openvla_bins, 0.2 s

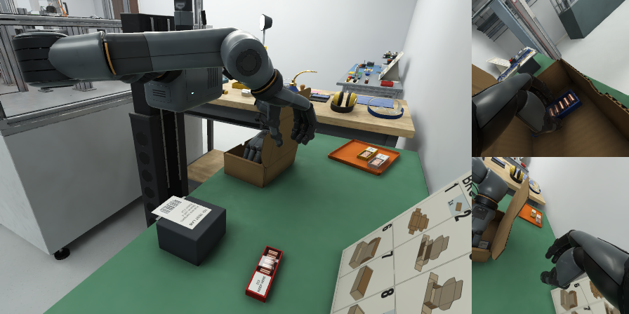R 120 -44 594, 10 87 49, 90 -29 33, 28, tips 17 24 124, 26 69 125, 6 69 125, -15 69 121. L 58 35 896, -14 94 32, 59 -18 78, 35, tips 17 -16 123, 25 -69 124, 6 -67 123, -14 -66 122. Base. Camera 1275, 3 -90 -44

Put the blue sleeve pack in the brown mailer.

128 128 128 128 128 128 76 128 128 128 128 128 128 128 128 128 128 128 128 128 128 128 128 128 128 115 128 131 128 128 126 128 128 126 128 128 127 128 128 128 128
